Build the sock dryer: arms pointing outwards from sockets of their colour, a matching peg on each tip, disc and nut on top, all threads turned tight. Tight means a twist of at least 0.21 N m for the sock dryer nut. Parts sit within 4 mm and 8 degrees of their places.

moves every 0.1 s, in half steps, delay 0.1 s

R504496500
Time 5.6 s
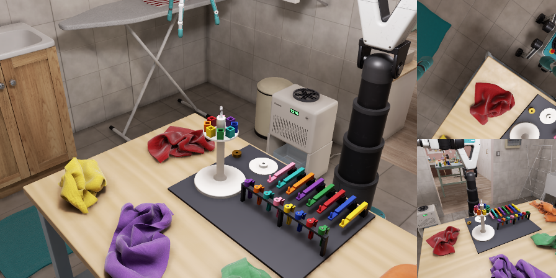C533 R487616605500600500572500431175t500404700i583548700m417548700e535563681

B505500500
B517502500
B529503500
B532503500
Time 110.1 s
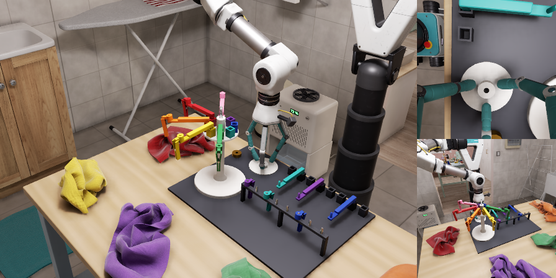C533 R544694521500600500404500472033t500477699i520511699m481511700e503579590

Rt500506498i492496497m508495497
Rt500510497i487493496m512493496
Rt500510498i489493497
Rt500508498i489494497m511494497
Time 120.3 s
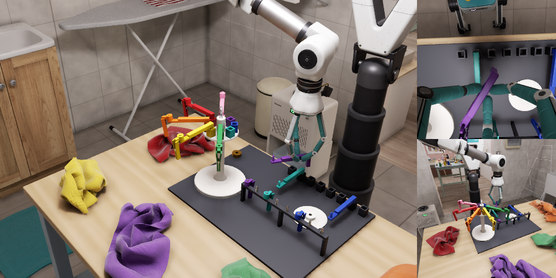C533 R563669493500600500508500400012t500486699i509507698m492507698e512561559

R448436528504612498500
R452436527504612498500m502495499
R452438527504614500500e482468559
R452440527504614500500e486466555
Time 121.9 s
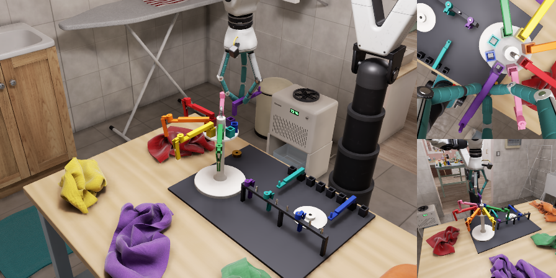C533 R524636513504600504431500572011t500486699i508507698m491506698e504542597

hold
hold
hold
hold
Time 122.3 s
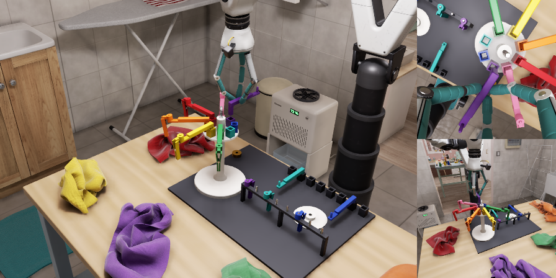C533 R522636513504600504434499575011t500486699i508507698m491506698e504542598

Ri498494499
R504496500
hold
R504496500498500500500i496497498
hold
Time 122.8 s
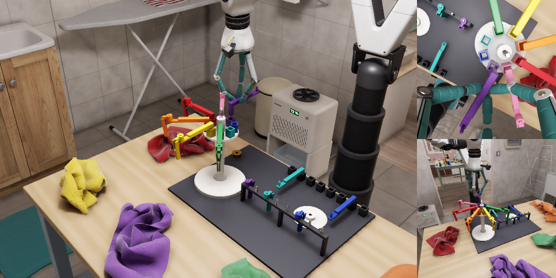C533 R523636513504600504433499575012t500486699i509506698m492507697e504542598

hold
hold
R502506500496500500500
R502514502492502499500
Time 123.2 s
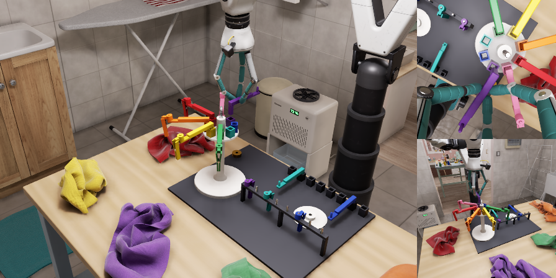C533 R523636513504600503433500575011t500486699i508507698m491507698e504543599

R502518502492502499500
R504518502i498495499m503496499
R504520500
R504522498
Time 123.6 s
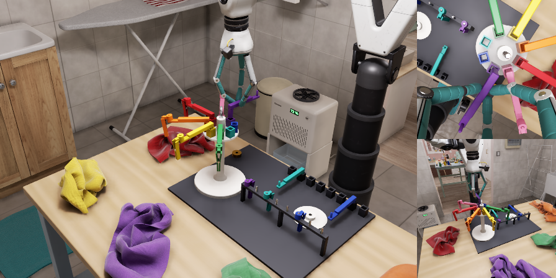C533 R522639513505600500434503575011t500486699i508507698m491507698e503545601

R504526498
R504528500i497496498
R502520500
hold
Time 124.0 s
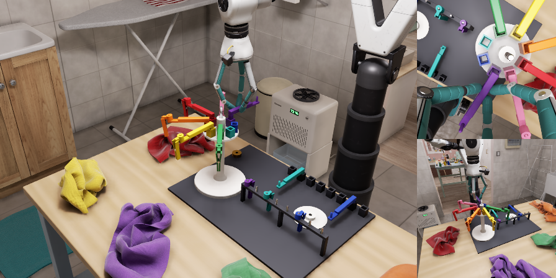C533 R523644513505600500434503575011t500486699i508507698m492507698e503547600

hold
R504498500
hold
hold
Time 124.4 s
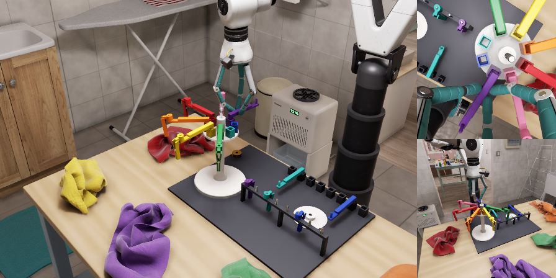C533 R522645513504600500434503575011t500486699i508507698m492507698e503548600

R504496500t500503499i499498499m502498499
R504492500t500501500i500500501m500500501
R506486502t500499500i501500500m499500500
R508480505t500498500i501501500m498501500
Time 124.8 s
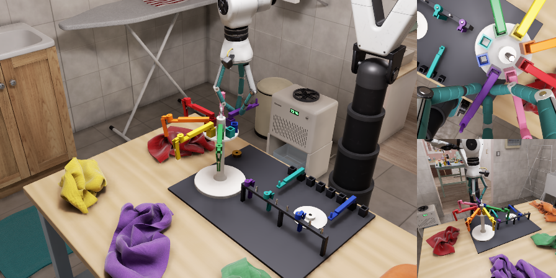C533 R523645513504600500434503575013t500485699i509508698m491507698e503548600

R512470507t500498499i502501499m498501499
R518462505500498500500t500497500i503501500m497501500
R529460480500486500500t500492501i510504501m491504501
R542468447500470502500t500492501i511505502m489505502e510476443
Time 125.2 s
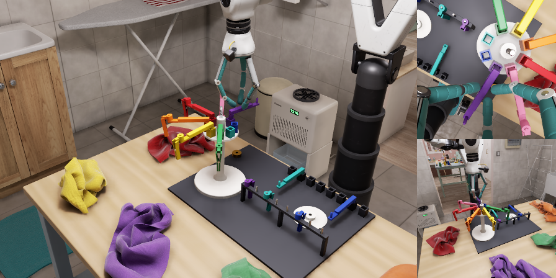C533 R524640514504600499434504575019t500482699i511509698m489509698e503546601

R548498411500446504500t500494500i509504501m491504501
R550534391499432508500i505502501
R540572389500432506500t500499500m498500500
R525598396498442506500m499500500
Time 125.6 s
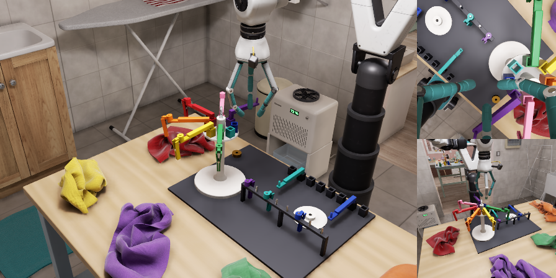C533 R531641500502600501414501551038t500474699i522513699m478513699e505544587

R508614410498464504500i501500500e519568403
R495620425498482502500e518572423
R486612443e516570439
R483598457e513560459
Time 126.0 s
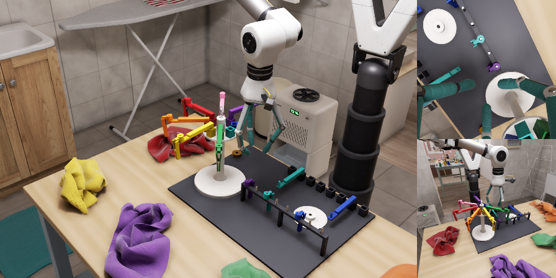C533 R532660484500600501405500532040t500474699i523513700m478513699e509554568

R482576471e510550471
R485554481
R491532489
hold
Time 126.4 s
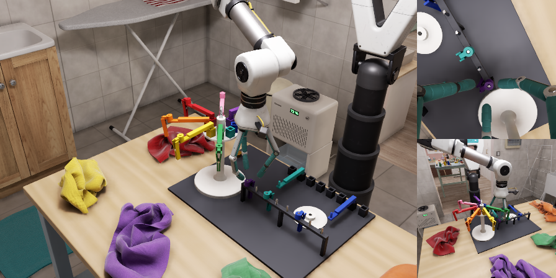C533 R529674479500600500405500531040t500474699i523513700m478513699e511564561

hold
hold
hold
R504510500t500505500i495497500m504497500
R504522500t500511500i490494500m509495500
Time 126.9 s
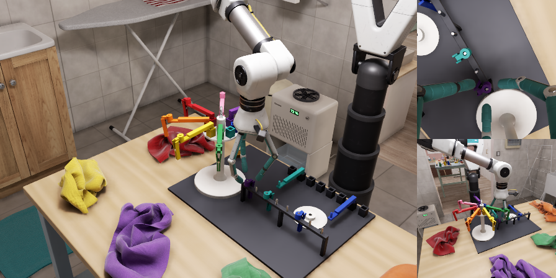C533 R528675478500600500405500531040t500474699i523513700m478513699e511565561

R504530500t500512500i489494500m510494500
R502526500t500502499i497498499m502499499
R502516500t500506498i493496497m507496498
Rt500503500i498499500m503499500
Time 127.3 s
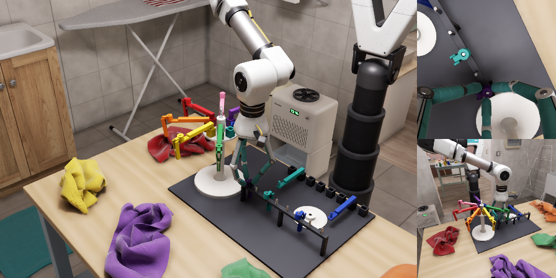C533 R529680478500600500405500531019t500484699i513508699m486508699e512568560

Rt500504499i495497499m504498499
Rt500502500i494497499m504498499
R504494500t500504499i493496498m506496498
R504490500
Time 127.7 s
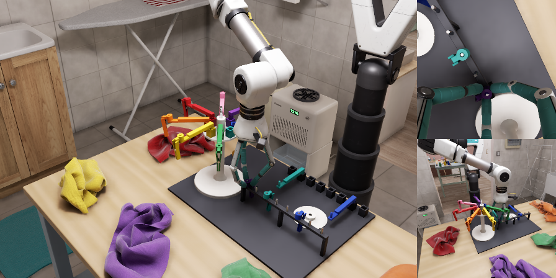C533 R528680478500600500405500531013t500488698i511506699m489507698e512568560

R504480500
R506468502m506497498
R515454515
R530440530e488458527
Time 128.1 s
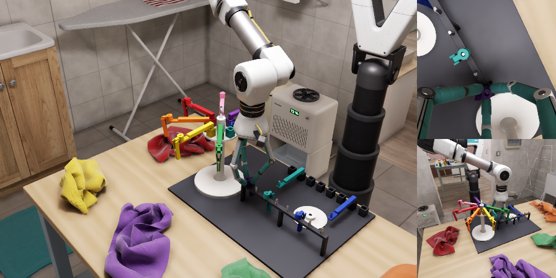C533 R529678479500600500405500532012t500488699i511506699m489506699e511567561

R546424553502498498500
R555414572504500498500
R558408586
R553406594504500496500e481440575
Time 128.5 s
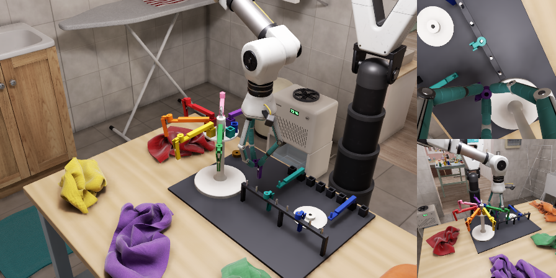C533 R535666486501600500405500531012t500488699i511506699m489506699e509559567

R541406599
R531408604
R514412607504500498500
R500416606
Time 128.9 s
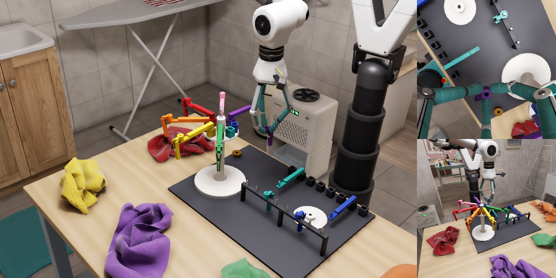C533 R542649505502600501405501531012t500488699i510506699m489506699e505547586

R489426593
R484440577
R482456559e501484574
R483468541t500502499i495499498m504498499
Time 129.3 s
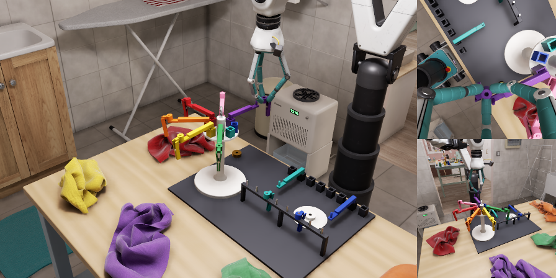C533 R540637521502600502405502531012t500488699i510506699m489506699e504543602

R490480523
hold
Ri496498499
hold
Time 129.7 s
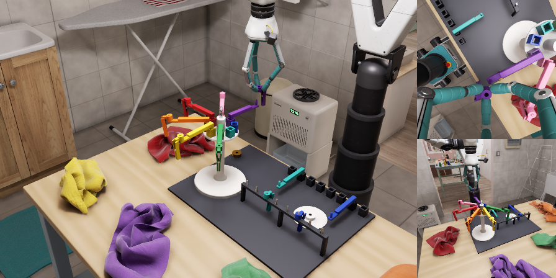C533 R538634525502600503405502531012t500488698i510507699m488506699e504542606

hold
R502508498500488506500
R500520496497478510500
R502530496497478510500
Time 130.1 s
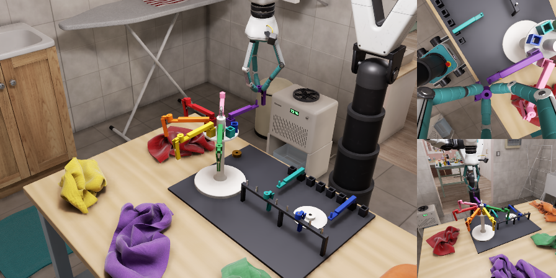C533 R538635525501600503404500528012t500488698i510507699m488506699e504542605

R502530496498484506500
R502526498
R502524500
R502522500498500502500
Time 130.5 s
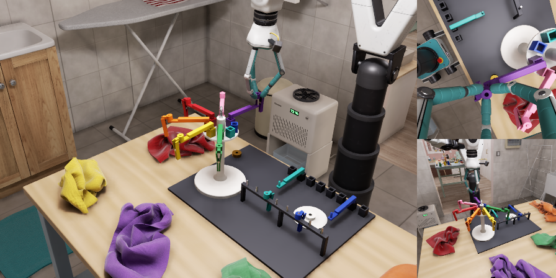C533 R537640524497600501402497519012t500488698i510507699m488506699e503545604

R504522500498500504500
R504516500491500511500
R508512503487500515500t500501500i495497498m505499498
R508506503487500513500
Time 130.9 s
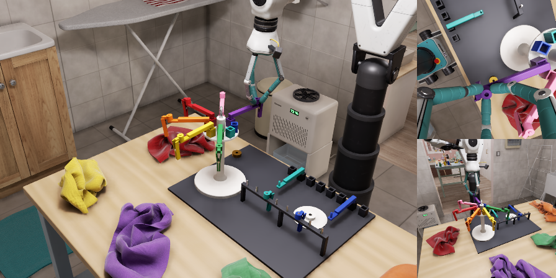C533 R537643524495600500402495519012t500488698i510507699m488506699e503546604

hold
R504498500
Ri496498498
hold
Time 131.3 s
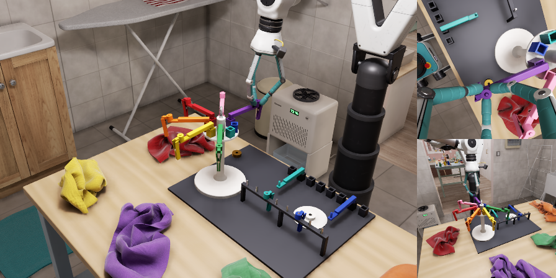C533 R537644524489599494402491520012t500488699i510506699m489506699e503548605

hold
Rt500501500i498499500m502499500
Rt500499500i499500500m499500500
Ri501500500
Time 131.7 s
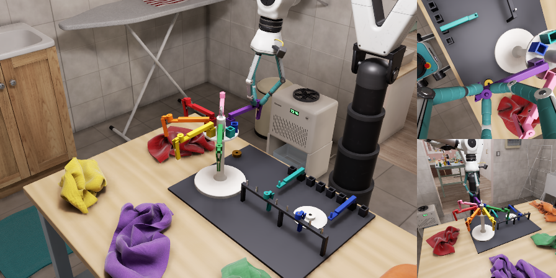C533 R537644524489599494402491520013t500487699i511506699m488507699e503548605

Rt500498500i501501500m499501500
Rt500499500
hold
hold
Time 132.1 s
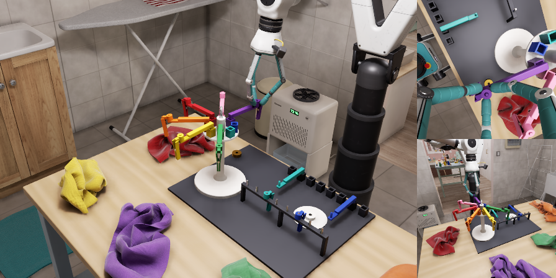C533 R537644524489599494402491520016t500486699i512507699m487507699e503548605

R504492500t500499500m499500500
R504484500t500493500i506504500m494503500e504488506
R504472500t500487500i512507500m489506500
R506462496
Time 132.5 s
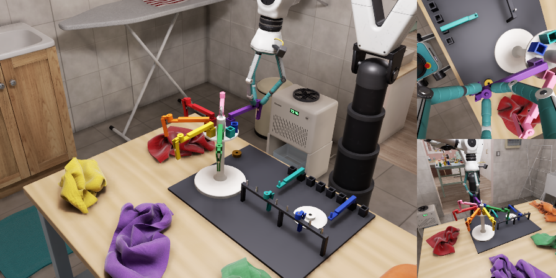C533 R537643524489599494402491520019t500484699i513508699m486508699e503547605

R523458484502492500500
R545464465504480500500t500498501
R570492441506462500500m499501501
R586526420508446499500e515498377
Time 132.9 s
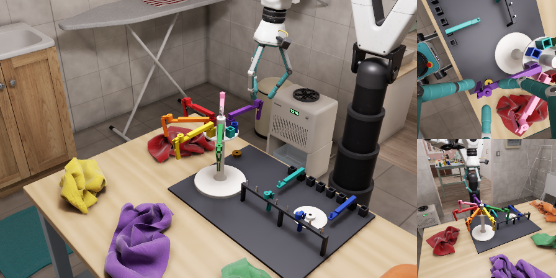C533 R540637522490599494402491515042t500472699i524514699m476513699e504543602

R592558412508434499500e518518365
R590576412508428497500e524534365
R586586414508424497500
R584588416506422496500
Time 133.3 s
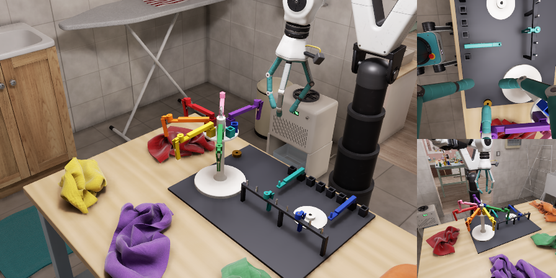C533 R554645508492600496402491480044t500472700i524514699m475514700e507544579

R584590416506422494500
R584590416504422494500e550562387
R584588414504424494500
R584584412502428496500
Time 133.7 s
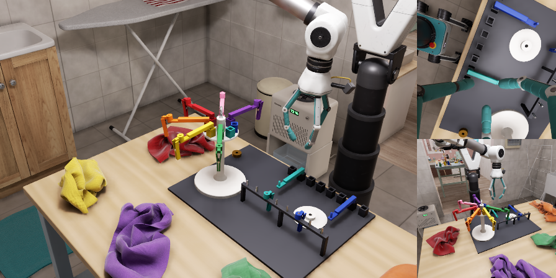C533 R569660494496600499421496438044t500472700i524514699m475514700e515554557

R584582414502434496500
R582578418502442496500
R573566429500452496500e567554427
R560552440500464496500
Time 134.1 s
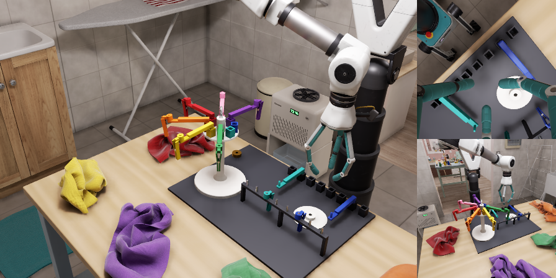C533 R583675479498600500452499412044t500472700i524514699m475514700e526565539

R545538453498476498500
R535528464
R524516480498494500500
hold
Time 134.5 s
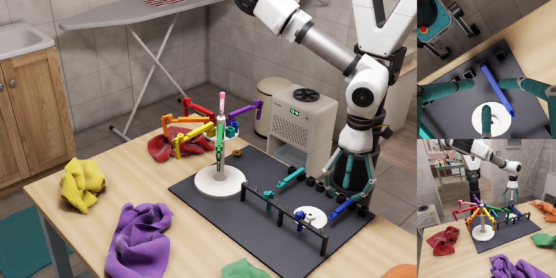C533 R592684469500600500468500405044t500472700i524514699m475514700e536572530

hold
hold
hold
hold
hold
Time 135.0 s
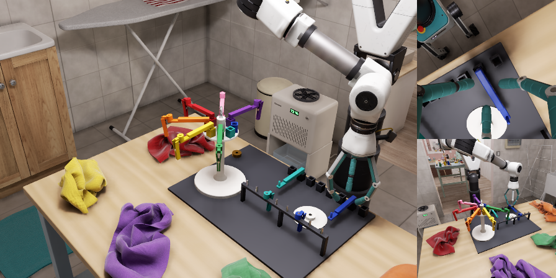C533 R593684469500600500469500405044t500472700i524514699m475514700e537572530

R500498500
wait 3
R504510500t500504500i499499501m503498500
R504522500t500509500i494496501m508495500
R504528502t500513500i490494501m511494500
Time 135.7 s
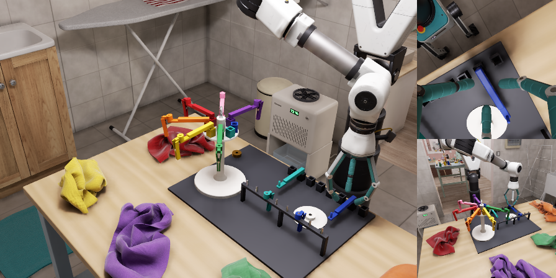C533 R592685468500600500469500405040t500474700i523514700m477513700e537574530

R504524502t500507500i489493500m510494500
R504516502t500506500i494497500m505497500
Rt500504499i496498499m503498499
Rt500508498i492496497m508496497
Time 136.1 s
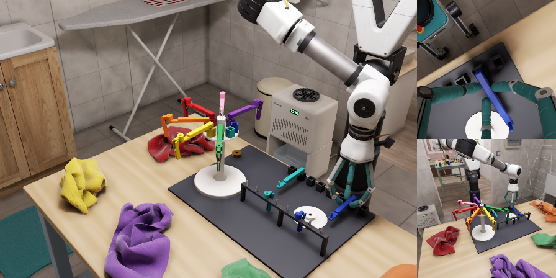C533 R593689469500600500469500405018t500484700i513508700m487507700e537576530

Ri491494496
Rt500507498i491494496
Rt500505498i492495497m505500499
R502496500500500502500t500504499i493496498m503501500
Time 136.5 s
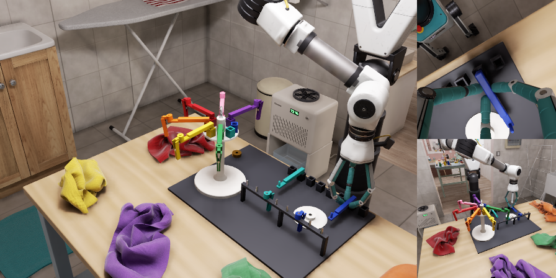C533 R593689469500600500469500405012t500488699i513507700m490504698e537576530

R504492500498500504500i494496498m503502500
R504486500t500503499
R502482500i494497498m502500499
R502474500t500502499i496497498m501500499
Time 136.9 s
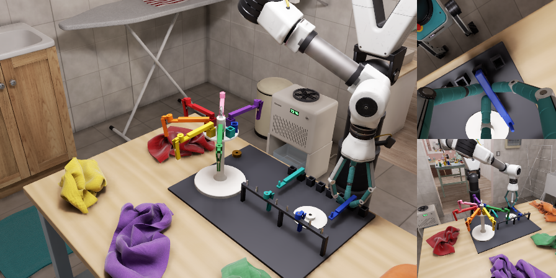C533 R593688469499600499469499405013t500488699i513508700m490505699e537575530

R500468502t500501500e496476502
R487458507500494500500i495497498
R469448516500484500500t500504499i492495498m505499499
R442434528500460498500i493495498
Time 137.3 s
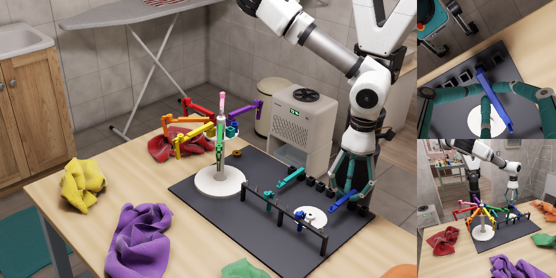C533 R590681470499600499472498404013t500488699i513508700m490505698e535570532

R417424540500434498500i494496498m503500499
R402416547500410498500t500503499e426428583
R398414551500396498500t500502499i495496498m502501499
R402416549500390498500t500501500i496496498m502502500
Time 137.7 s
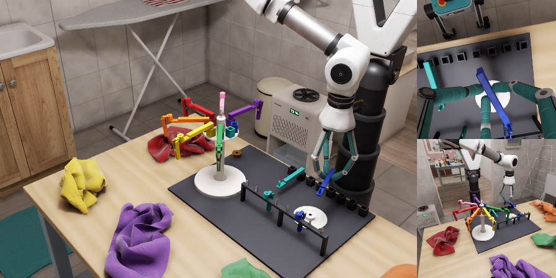C533 R577670476500600498510498400012t500489699i513508700m490504698e525562541

R408420548500386500500
R413422544498386500500t500502499i494495497m503500499e451454591
R415424544498384500500t500503499i494496498m503500499e457456591
R415426544498384500500e461464591
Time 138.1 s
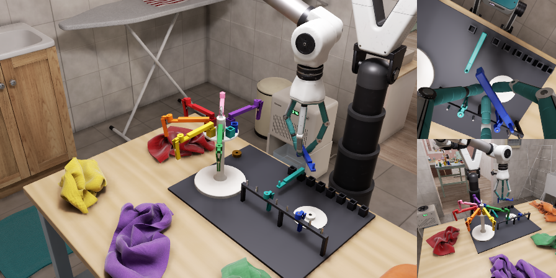C533 R561656484503600497569496428013t500489699i513508700m490505698e515552557

R415426544498384500500t500504499i492495497m504500499e465472592
R411426546496386500500i491494497m505499499e467482596
R409428546496388500500i492494497e471484596
R409438546494396500500t500503499m504500499e476492590
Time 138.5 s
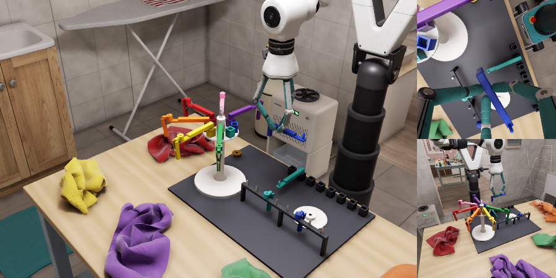C533 R543642492505600497600495495012t500490699i513508700m491504698e507546577

R413452542496406500500t500502499i493495498m503501499e480498579
R427472533496428500500i494496498m502501500
R442486524498450502500m502502500
R467496514500472502500m503501500
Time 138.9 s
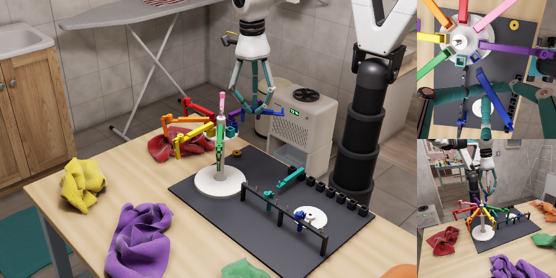C533 R530637499507600497592495540012t500489698i513508700m490505699e505546588

R485498507500488502500
hold
hold
hold
hold
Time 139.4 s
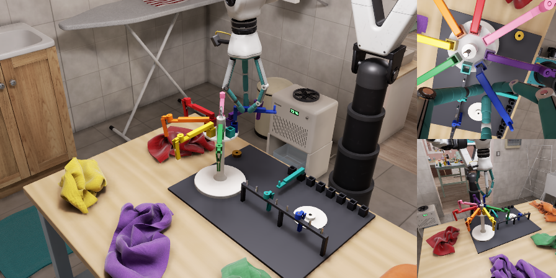C533 R527637500506600497589496545012t500489698i513508700m490505699e504546590

R500502496508498495500
R496506494515496489500
R496512494513496489500
R498518496
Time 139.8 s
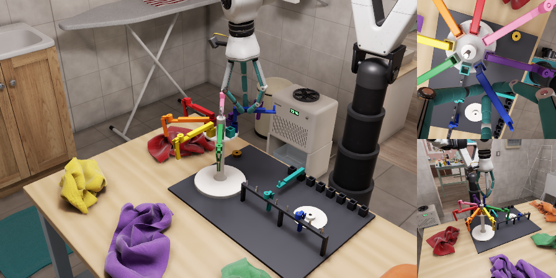C533 R527637499510599502589490545012t500489698i513508700m490505699e505547587

R502520500
R504522502
R504528500t500501500m503501499
R504530498e498514498
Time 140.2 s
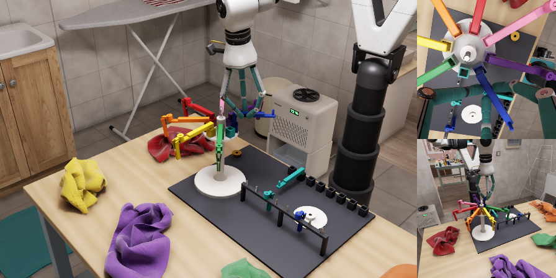C533 R527641499512599504588487546012t500489698i513508700m490505699e504549585

R504522500e500504496
Rm502502499e500502498
hold
Rt500501500i494497498
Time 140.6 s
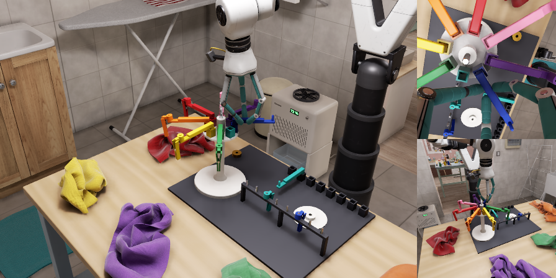C533 R527645499512599504588488546013t500489699i514508700m490505698e504550584

Rt500502500i493496498m503501500
Ri492496497
Rt500502499i493496497
Ri494496498m503501499
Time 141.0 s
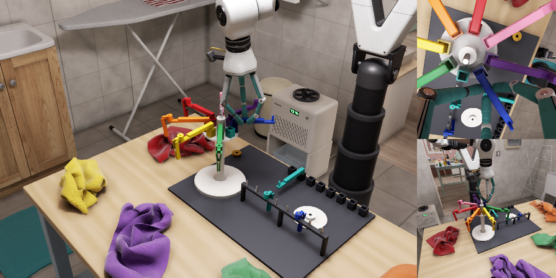C533 R527645499512599504588488546013t500489699i513509700m490505699e504551584

Rt500500499i495497498m502501499
R504496500m501501499
Rt500502500i494496498m503501499
Ri492495498m504500499
